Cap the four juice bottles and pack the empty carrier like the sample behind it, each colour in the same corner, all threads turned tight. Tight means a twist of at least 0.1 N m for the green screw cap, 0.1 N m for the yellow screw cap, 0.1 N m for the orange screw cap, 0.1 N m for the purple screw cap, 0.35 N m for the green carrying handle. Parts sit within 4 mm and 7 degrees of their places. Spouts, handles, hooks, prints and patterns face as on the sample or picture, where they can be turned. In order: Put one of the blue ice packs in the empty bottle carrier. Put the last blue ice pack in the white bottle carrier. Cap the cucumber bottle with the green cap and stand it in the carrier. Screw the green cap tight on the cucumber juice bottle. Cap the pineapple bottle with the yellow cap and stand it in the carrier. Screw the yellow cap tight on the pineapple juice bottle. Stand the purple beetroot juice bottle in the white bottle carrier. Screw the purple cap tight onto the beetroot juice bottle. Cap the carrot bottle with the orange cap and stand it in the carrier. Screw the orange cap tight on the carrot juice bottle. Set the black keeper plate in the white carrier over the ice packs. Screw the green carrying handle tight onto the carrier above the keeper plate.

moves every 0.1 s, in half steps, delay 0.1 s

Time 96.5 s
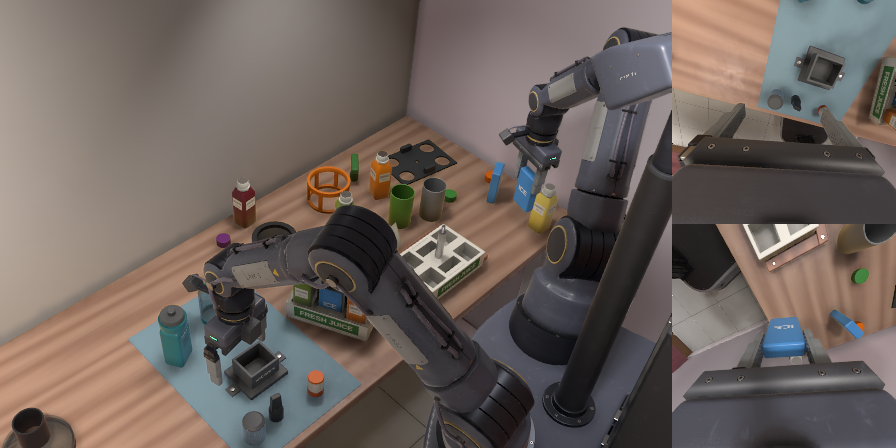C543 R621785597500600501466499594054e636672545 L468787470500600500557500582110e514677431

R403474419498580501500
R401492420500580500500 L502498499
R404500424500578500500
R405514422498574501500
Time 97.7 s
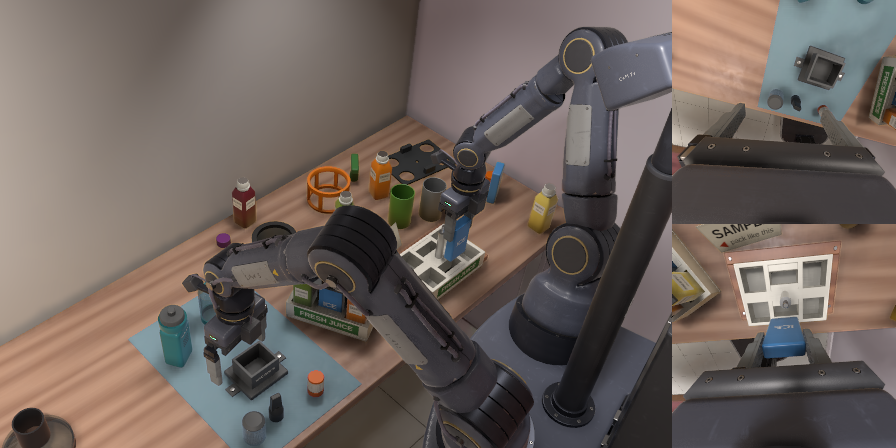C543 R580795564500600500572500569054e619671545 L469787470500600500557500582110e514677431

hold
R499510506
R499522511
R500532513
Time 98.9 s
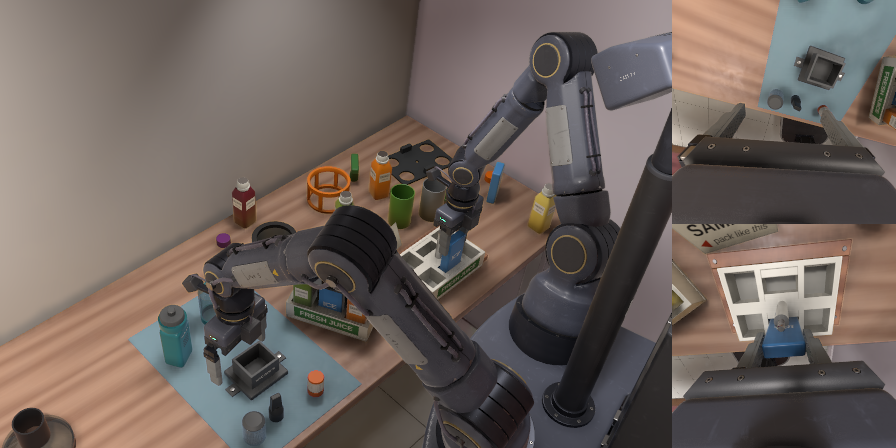C543 R579810567500600500572500569054e610679554 L468787470500600500557500582110e514677431

R502526499
R500518497
R502512499
R502506499
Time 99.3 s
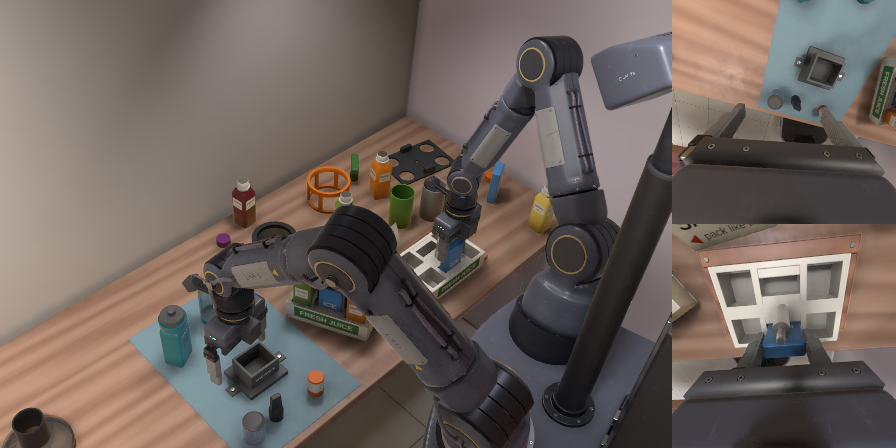C543 R579815567500600500572500569054e605683557 L468787470500600500557500582110e514677431

R502502499
hold
hold
R502498499
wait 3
R502500499500500500518
hold
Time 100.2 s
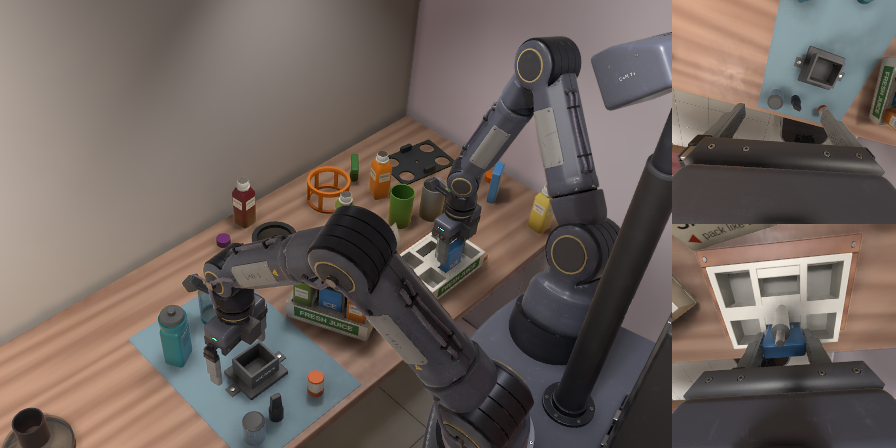C543 R579816567500600500572500569054e604683557 L468787470500600500557500582110e514677431

hold
hold
hold
hold
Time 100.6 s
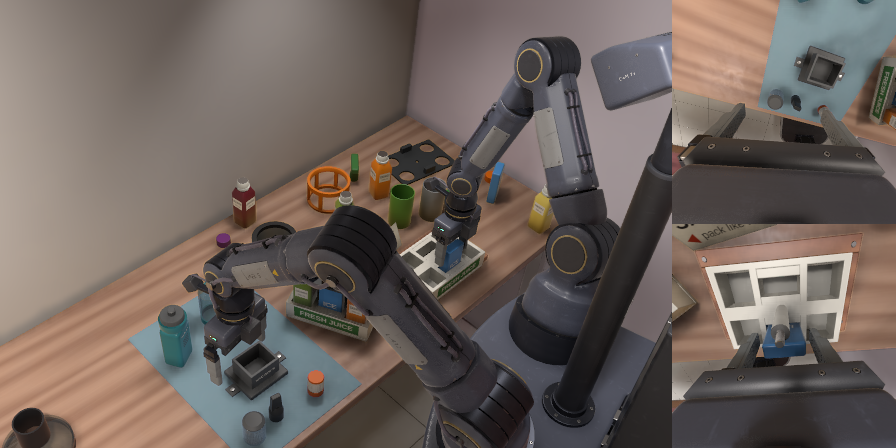C543 R579816567500600500572500569072e604683557 L468787470500600500557500582110e514677431

hold
R500498497
hold
R502496499
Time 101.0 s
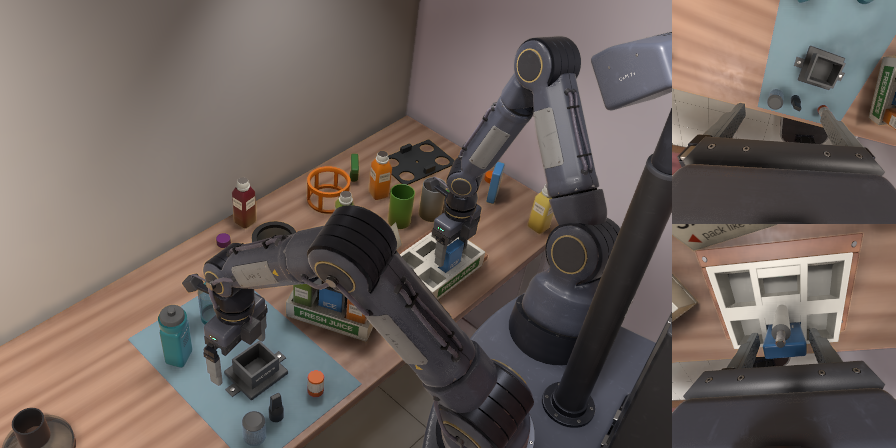C543 R579816567500600500572500569072e604683557 L468787470500600500557500582110e514677431

R502492499
R502484499
R503468500
R505442503500498500500
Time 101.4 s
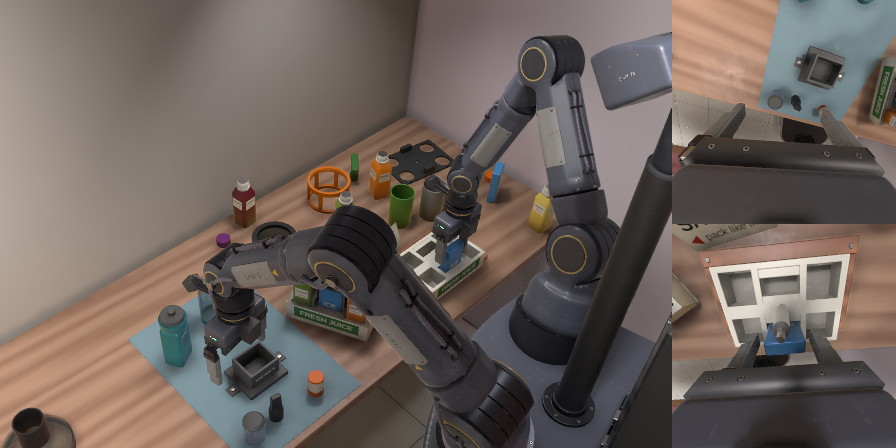C543 R579813567500600500572500569072e605682557 L468787470500600500557500582110e514677431

R511420517501494502500
R524410542500490500500
R537422568500486500500
R548450590500484500500
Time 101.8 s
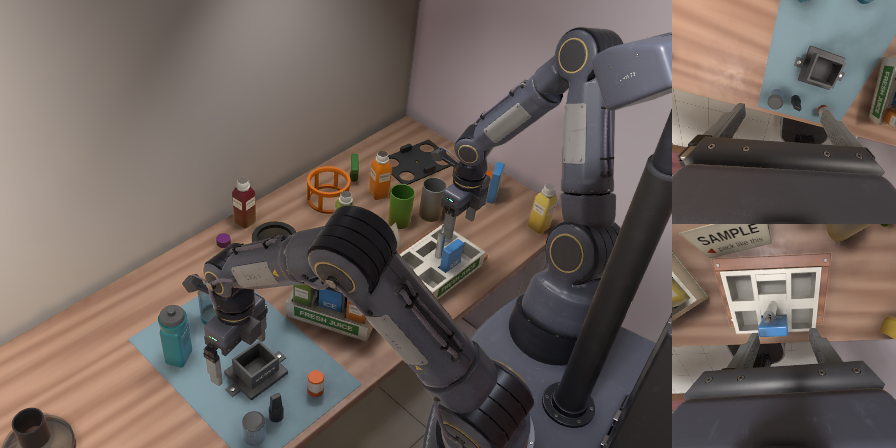C543 R583796574500600500568500573072e619674549 L469787470500600500557500582110e514677431

R552478602500484500500
R556492607500482500500
R559498610500480500500
R559500610500482500500
